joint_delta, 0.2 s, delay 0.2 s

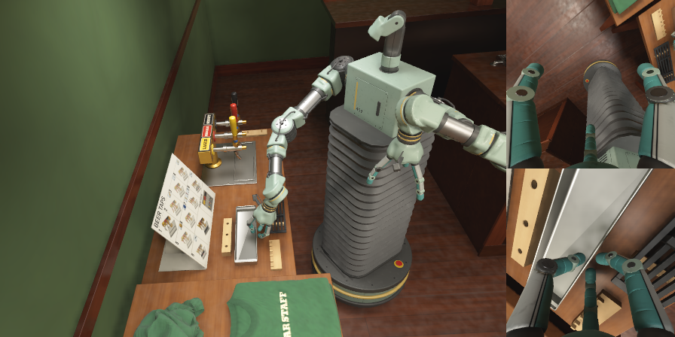R joints 69 -2 -102 48 -144 80 70, 626 -27 25, 30 -18 -94, -81 46 -35, 20, tips 0 -18 147, 15 9 147, -15 9 147. L joints 128 71 -95 121 -117 140 -32, 334 360 450, 0 0 -100, 84 -54 0, 142, tips 0 82 147, 71 -41 147, -71 -41 147. Torso joints 431. Base. Camera 1059 855 1204, -34 -68 -65, -86 51 -8

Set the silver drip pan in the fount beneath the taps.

R498499500498499498501490t500505500i495497500m505497500 B500500500
